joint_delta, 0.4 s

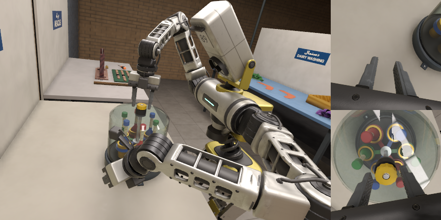R joints 153 16 -133 109 -33 66 166, 357 -74 271, 0 1 -100, -93 36 0, 50. L joints 96 68 -96 109 -72 52 -25, 475 202 172, 32 -56 -77, -87 -50 0, 30. Torso joints 331. Base. Camera 525 645 571, -32 -86 -39, -95 28 16

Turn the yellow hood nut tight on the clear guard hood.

R438547576498425548224500 B500500500
